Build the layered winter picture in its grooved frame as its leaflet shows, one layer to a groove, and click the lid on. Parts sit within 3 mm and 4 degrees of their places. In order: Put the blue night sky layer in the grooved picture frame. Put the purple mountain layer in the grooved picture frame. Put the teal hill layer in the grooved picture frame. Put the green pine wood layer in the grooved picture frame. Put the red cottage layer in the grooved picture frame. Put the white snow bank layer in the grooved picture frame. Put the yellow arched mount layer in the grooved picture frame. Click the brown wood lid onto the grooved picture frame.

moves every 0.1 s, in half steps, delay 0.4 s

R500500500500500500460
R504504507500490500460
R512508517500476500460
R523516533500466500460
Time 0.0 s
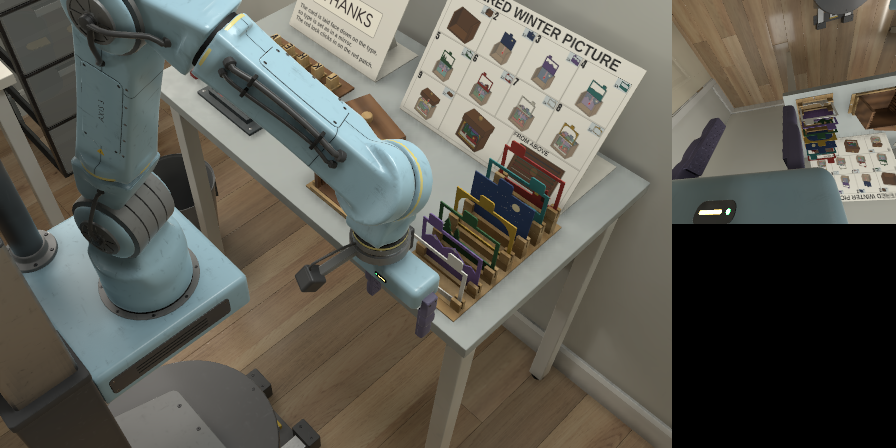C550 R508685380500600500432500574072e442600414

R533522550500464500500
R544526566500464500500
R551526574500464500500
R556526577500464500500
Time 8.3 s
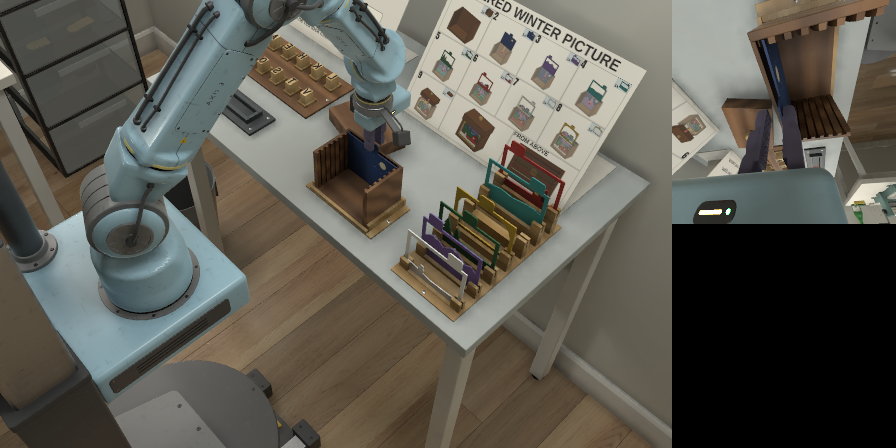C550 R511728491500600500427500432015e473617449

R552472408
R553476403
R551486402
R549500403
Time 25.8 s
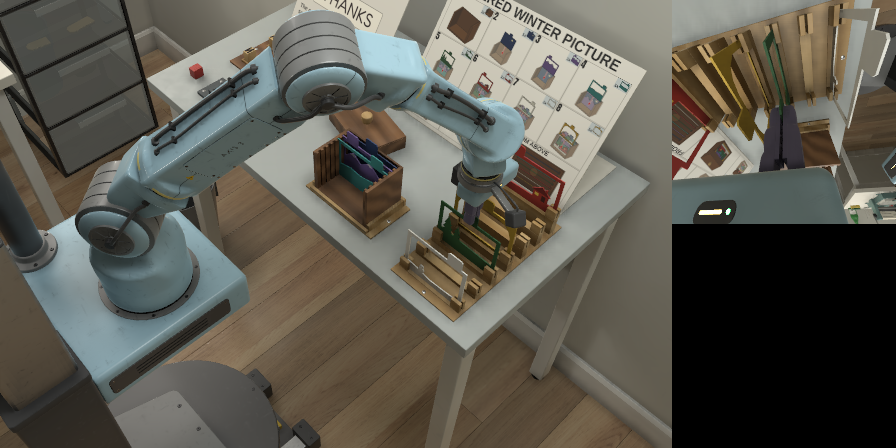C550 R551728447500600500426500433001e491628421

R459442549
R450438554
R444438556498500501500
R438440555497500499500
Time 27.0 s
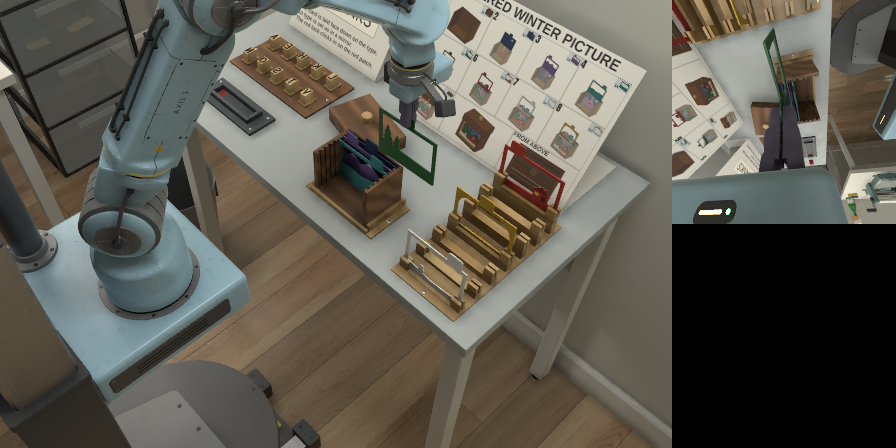C550 R520696475502600498426500432001e461606434

R471532522
R487528511
R495520504
hold
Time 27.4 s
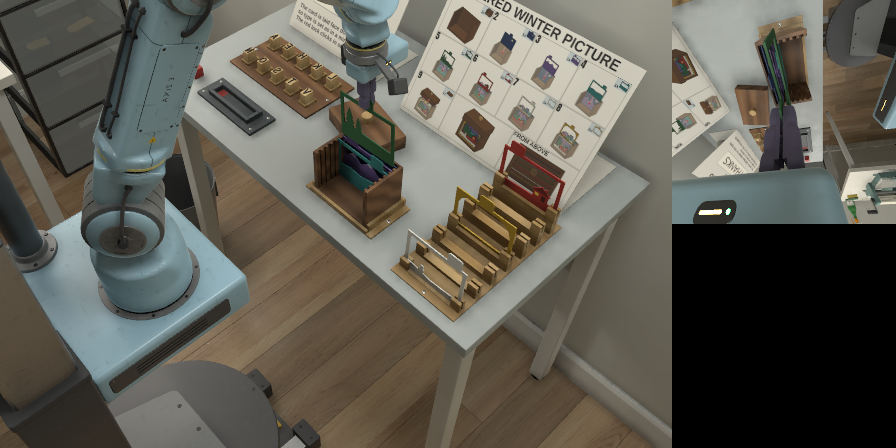C550 R505699485503600496427500432001e455604438

hold
hold
R500510500
R500520500
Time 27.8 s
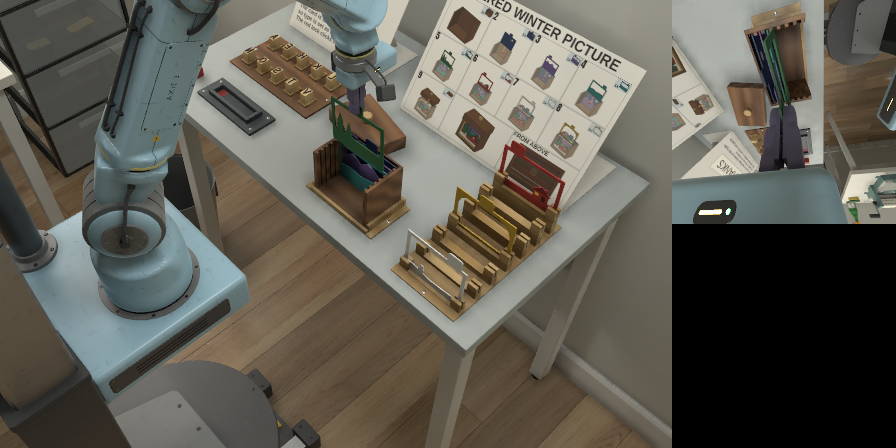C550 R503703486503600496427500432001e457605439

R499520503
R499516503502500499500
R501520497505500503500
R506530492506500506500
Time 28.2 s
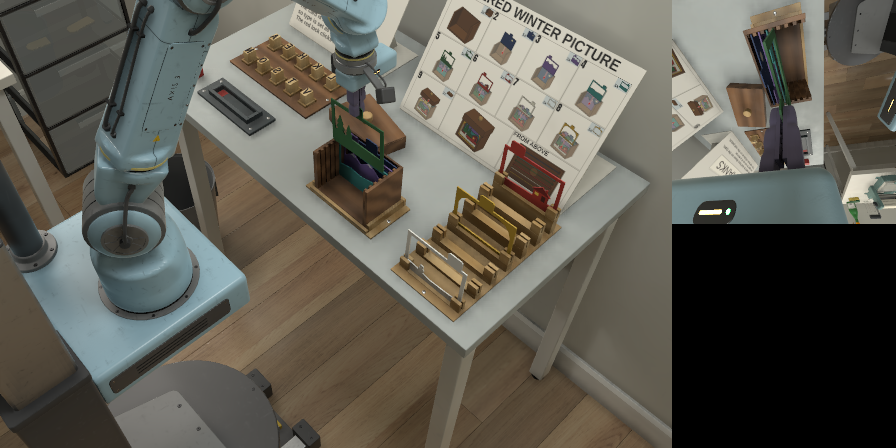C550 R503705486503600496427500432001e458606440

R506552494506500505500
R503570497
R500576500
R500572500500500500500
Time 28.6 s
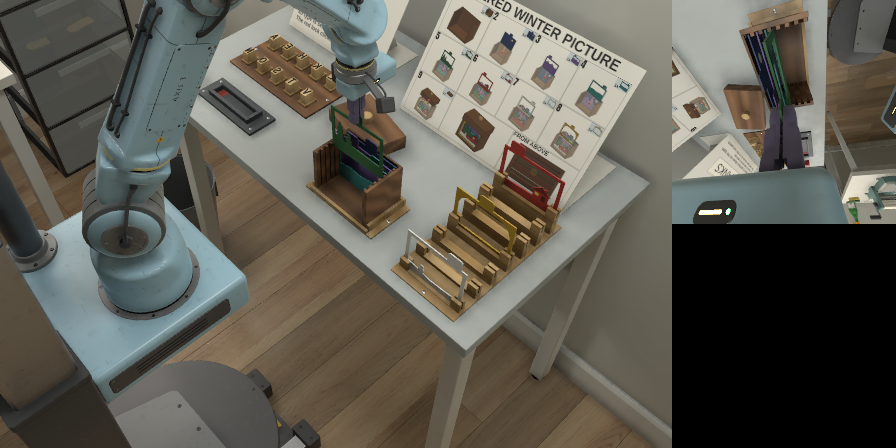C550 R504709486502600498427500432001e459607440

R500552500
R500532500
R500514500
R500506500500500500510
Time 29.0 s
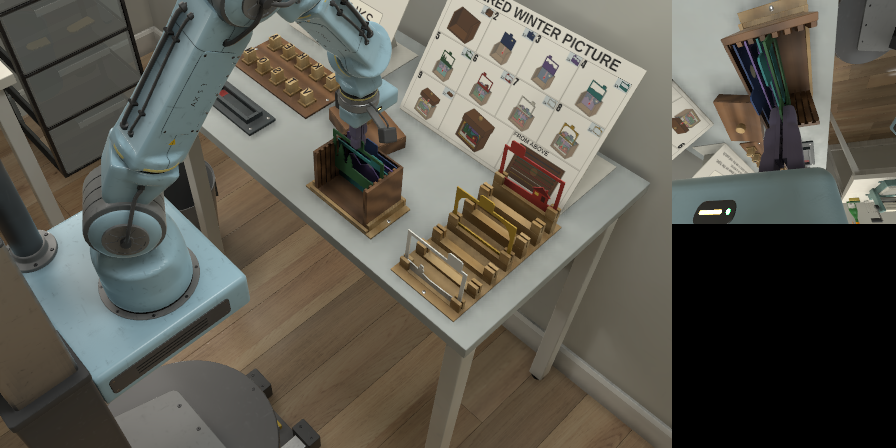C550 R504724485500600500427500432001e468612442

R499502498500500500509
hold
hold
R500502500
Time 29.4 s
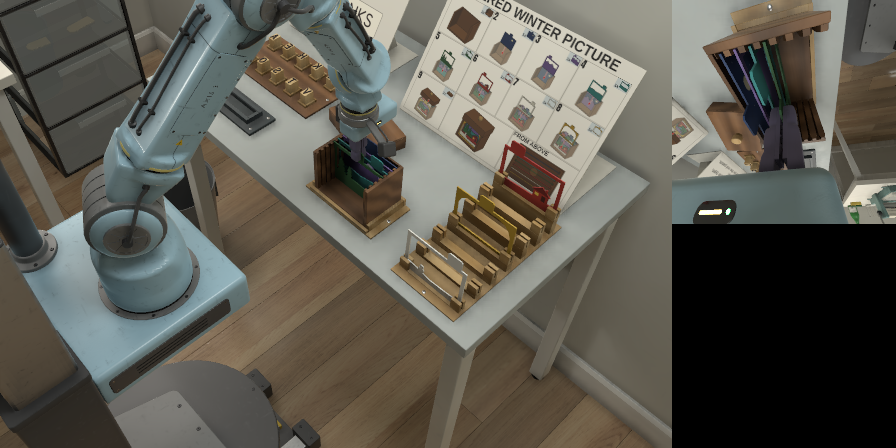C550 R504730485500600500427500432001e473615445

hold
hold
hold
hold
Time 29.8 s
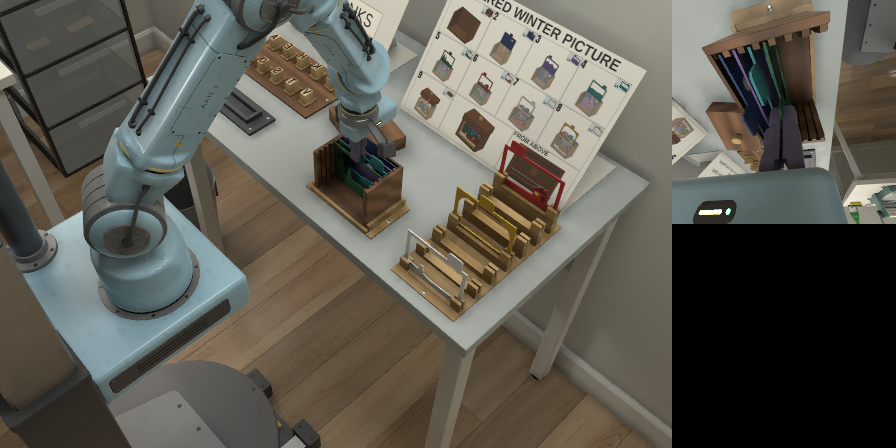C550 R504730485500600500427500432001e473615445

hold
R500484500
R501468497
R515460495
R534460495
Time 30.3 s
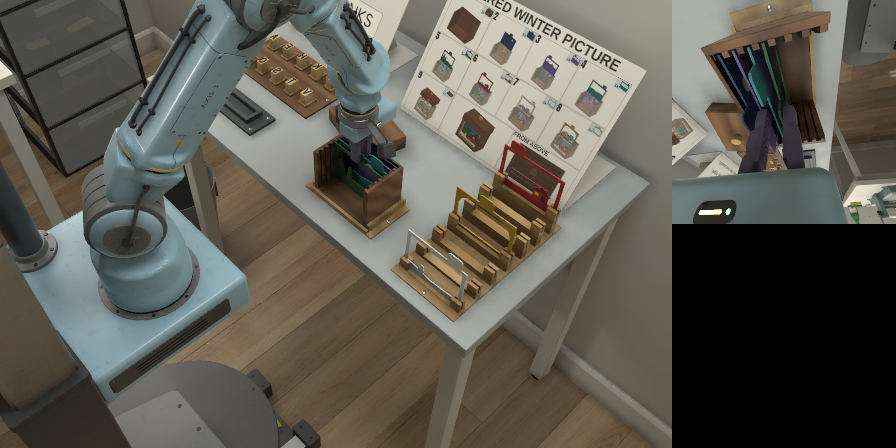C550 R504731485500600500427500432015e473616445

R563462493
R585468490
R601474489
R604476490
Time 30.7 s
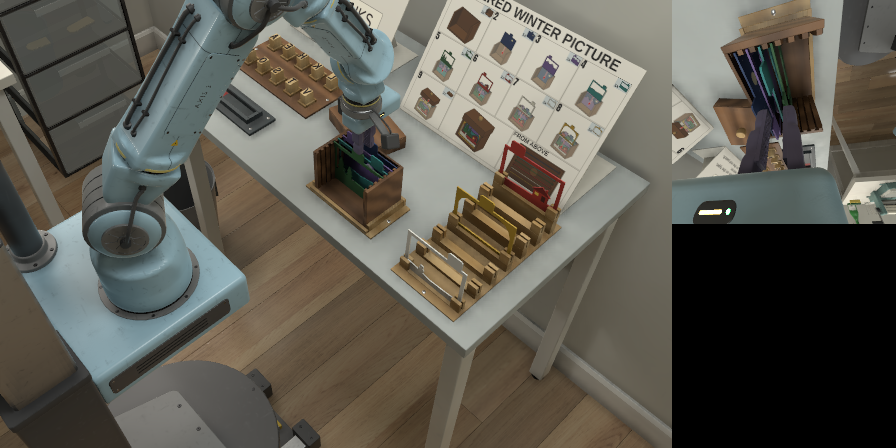C550 R508723485500600500427500432015e471613442

R604476492
R603480494
R606486496
R606494498
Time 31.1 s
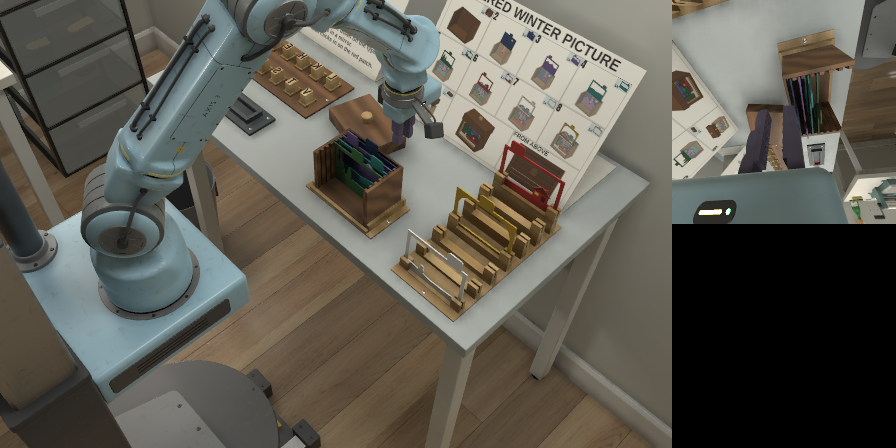C550 R525717483500600500427500432015e476616439

R607506500
R602514499
R592520498
R575524499
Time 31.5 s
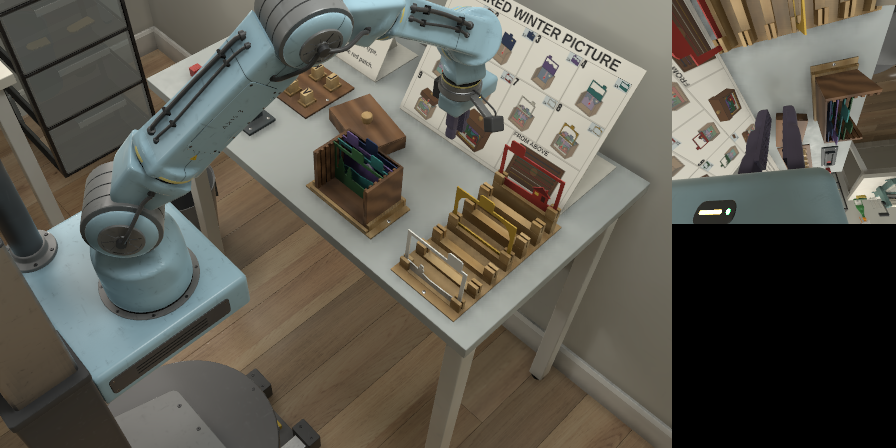C550 R551713482500600500427500432015e490628440

R549528501
R526532502
R512528505
R509520508
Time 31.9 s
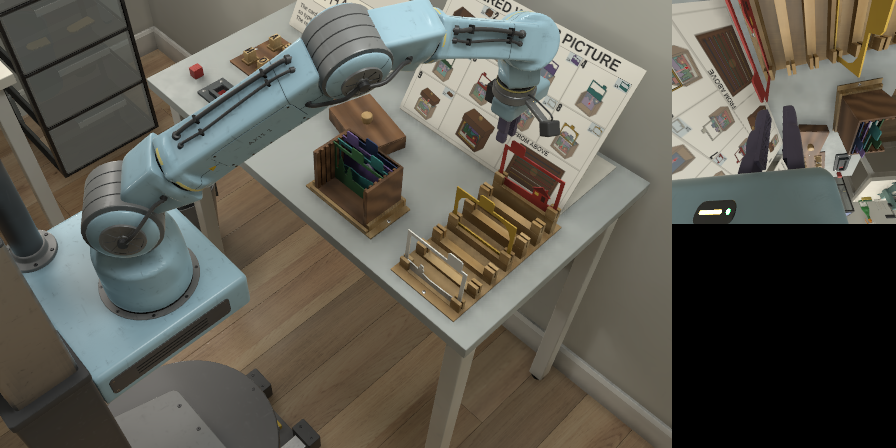C550 R569716481500600500426500432015e499641443

R506510506
hold
hold
R500500500
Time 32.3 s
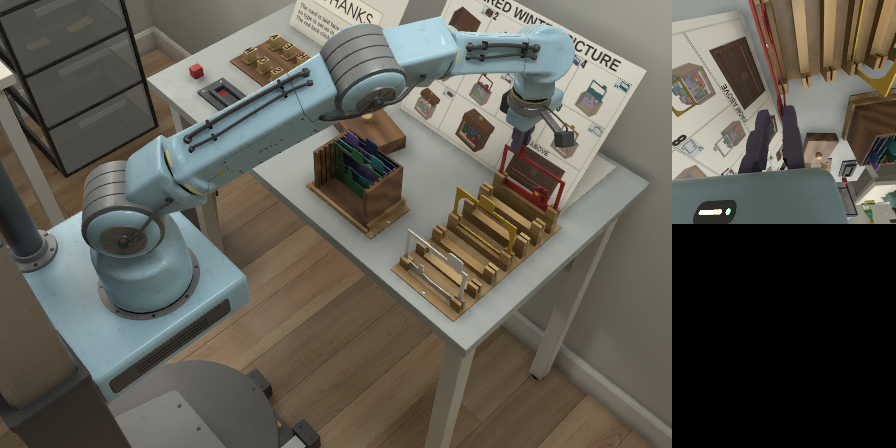C550 R575722482500600500426500432015e505651446

R500502500500500500485
hold
R500500500
hold
hold
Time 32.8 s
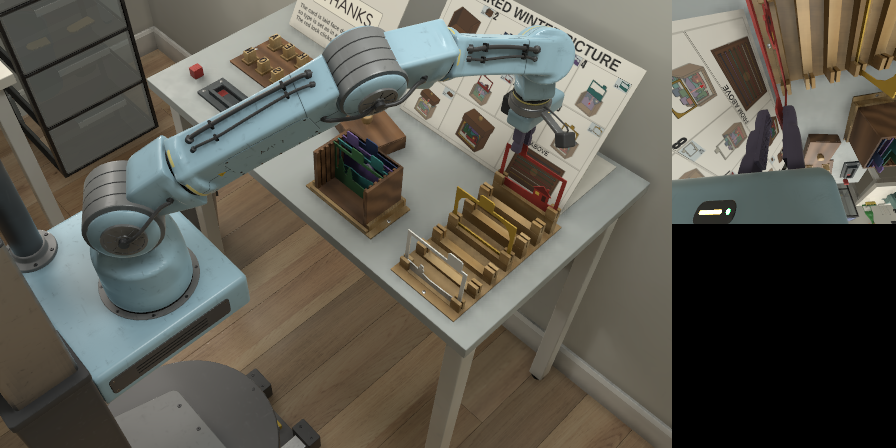C550 R575723482500600500426500432015e505652446

hold
hold
hold
R500484500
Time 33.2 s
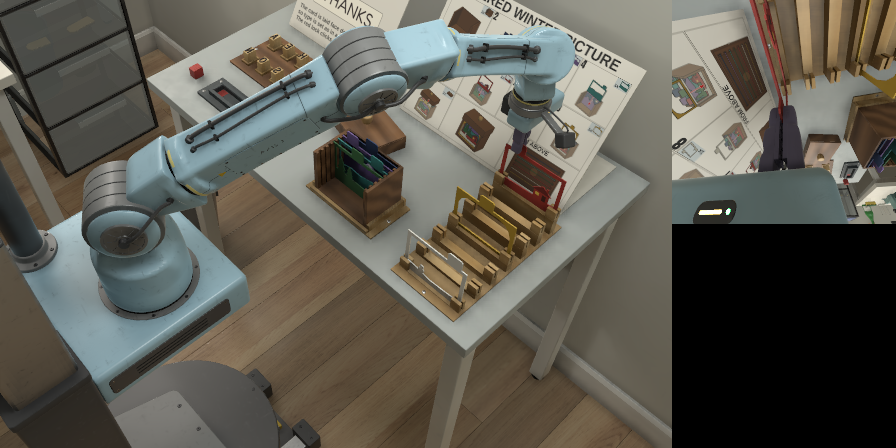C550 R575723482500600500426500432001e505652446

R498468501
R488464502
R473468502
R446470502501500502500
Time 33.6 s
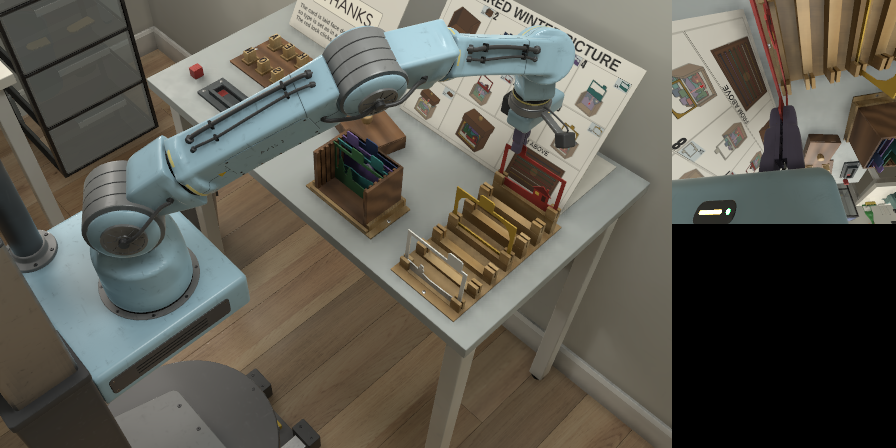C550 R575722482500600500426500432001e505651446

R424468505e457428476
R408468508e446422475
R402466508
R398466509497500499500
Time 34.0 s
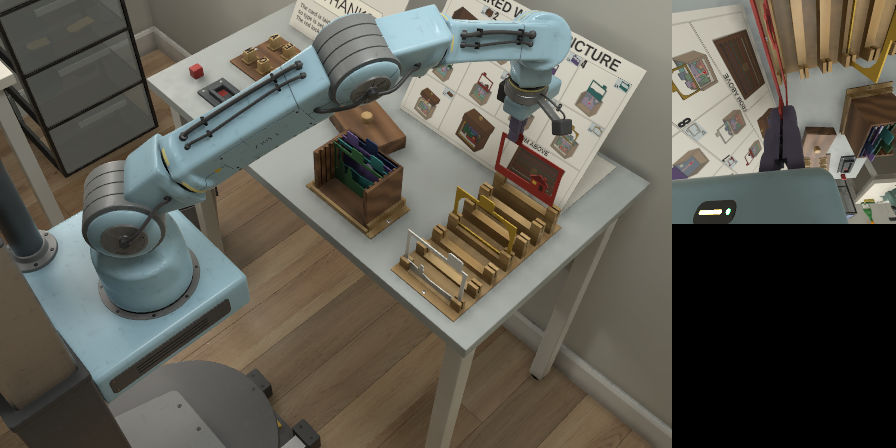C550 R569714483500600501426500432001e500643445

R397466507
R397466507497500499500
R397466507
R396470510497500499500
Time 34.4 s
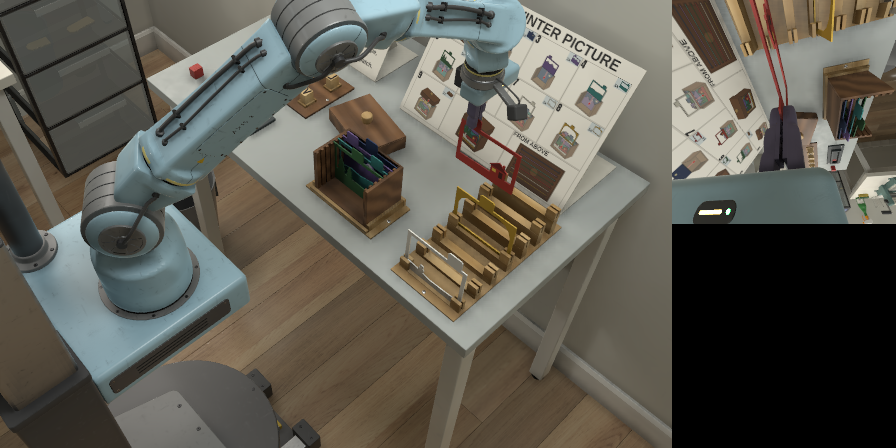C550 R548707485501600500427500432001e487626440

R396472508
R396474508497500499500
R399480511
R402492516
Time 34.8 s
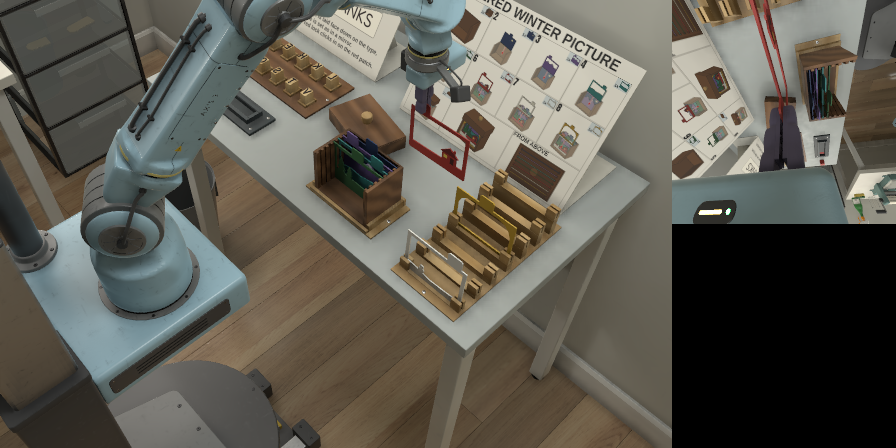C550 R526701486502600498427500432001e470613439

R413506517498500501500
R442522514
R467534515
R488532508500500500500
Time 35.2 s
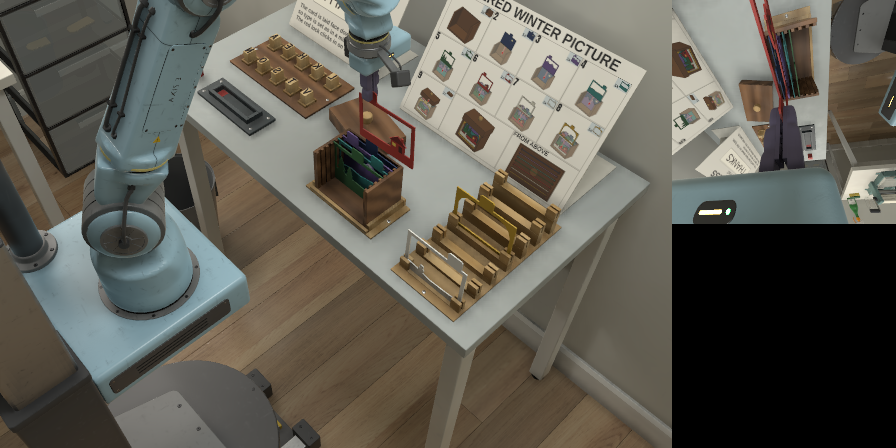C550 R506697488503600497427500432001e457606439

R497522503
R500510500
hold
hold
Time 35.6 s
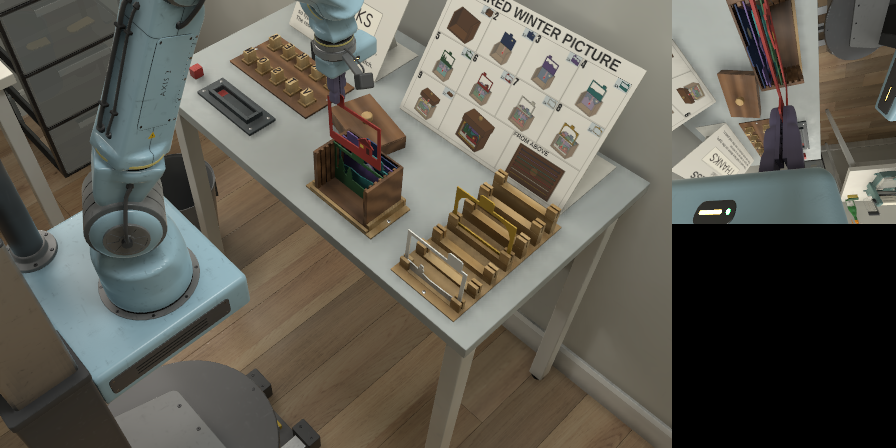C550 R495703491503600496427500432001e452604441

R500510500
R498518501
R497520503
R496518501
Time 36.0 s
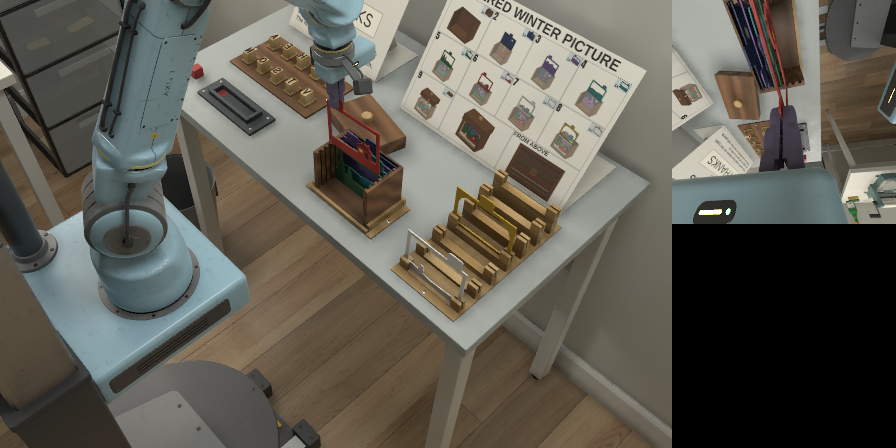C550 R495704491503600496427500432001e453604441

R501520497505500503500
R506524494508500506500
R506546494
R503570497503500503500
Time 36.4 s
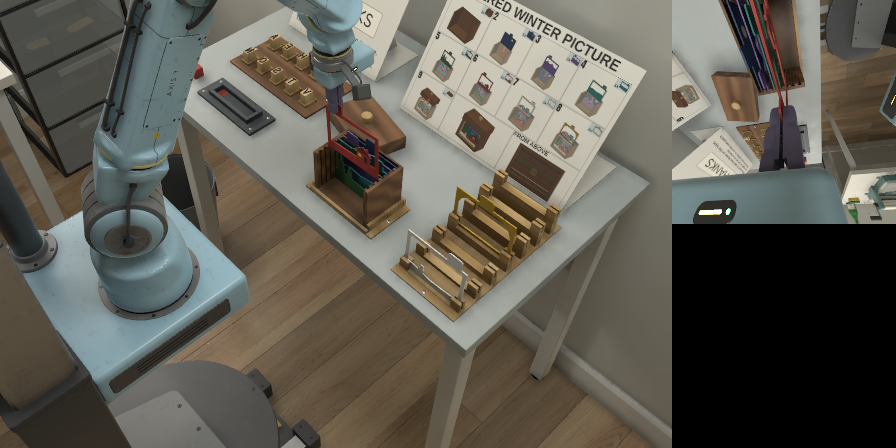C550 R494707491503600496427500432001e455605442

R502580499
R500572500
R498550501
R500530500
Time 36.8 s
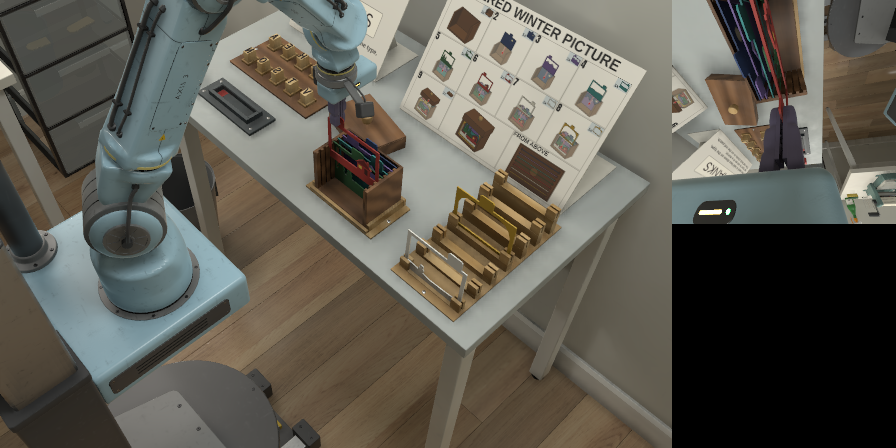C550 R495718490500600500427500432001e462609444

R499516498
R500508500500500500510
R500502500500500500509
hold
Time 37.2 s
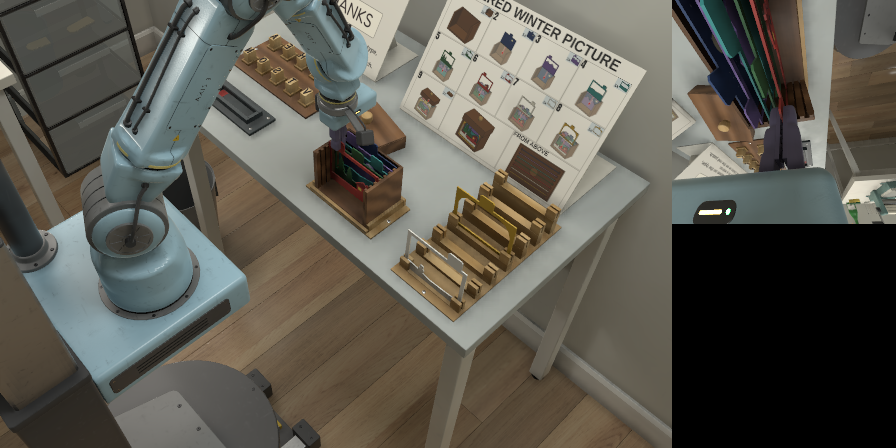C550 R495730490500600501427500432001e469614448

hold
hold
hold
R500486500
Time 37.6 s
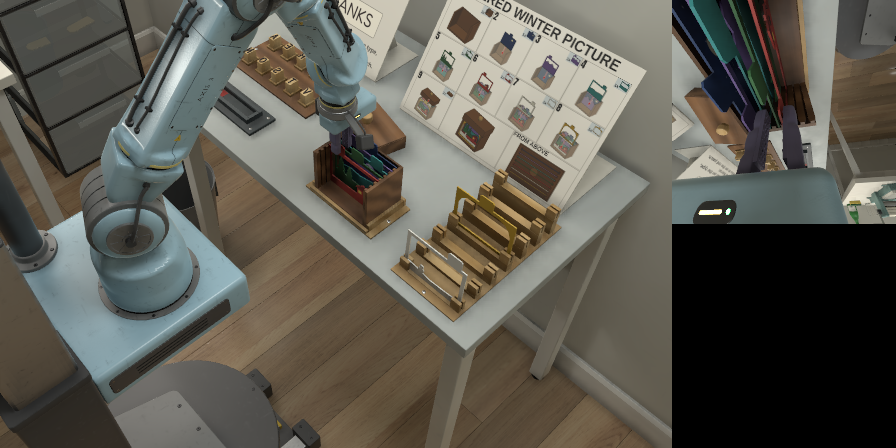C550 R495731490500600500427500432015e470614449

R501472496
R509466482
R521468468
R536468449
R548466432
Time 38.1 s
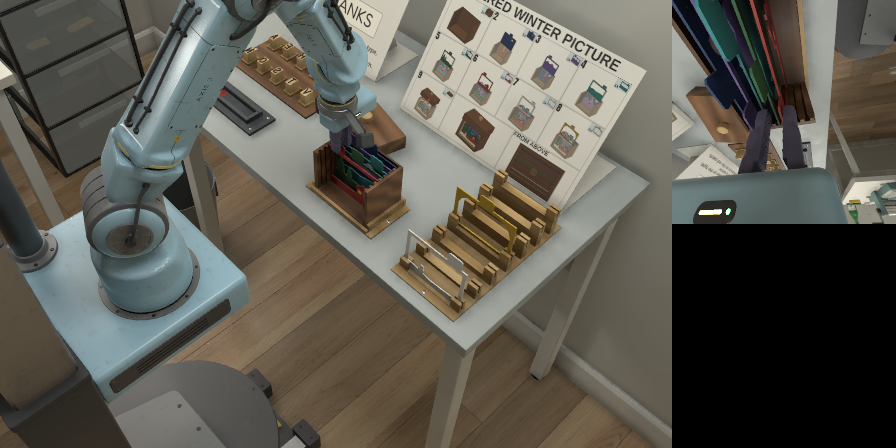C550 R495728490500600501427500432015e468613447

R557466421
R560470418
R560480418
R562488417
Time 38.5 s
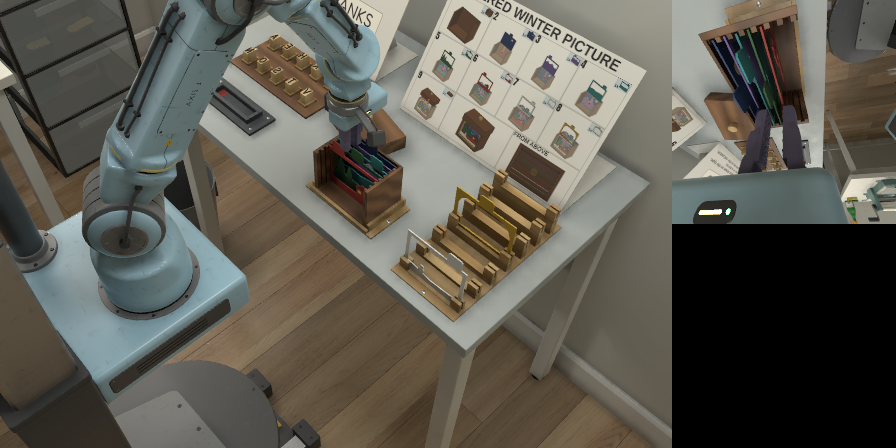C550 R503720480500600501427500432015e466610438

R561500415
R559512416
R560520418
R560526418
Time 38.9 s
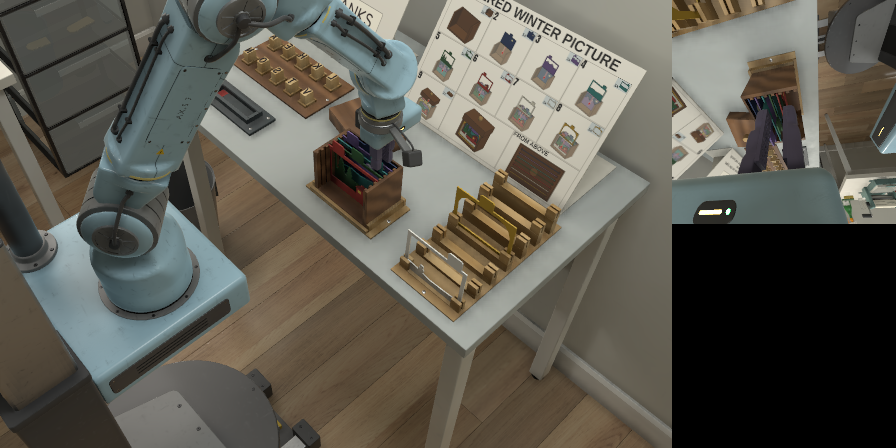C550 R516715462500600501427500432015e466609428

R559532416
R556534419
R549530430
R540526441
